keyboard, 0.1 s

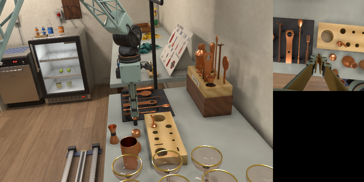R -53 542 936, 0 100 0, 2 0 -100, 5. Camera 613, -4 43 90, 100 8 0

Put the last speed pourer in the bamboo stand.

> d2 r8 s5 x5
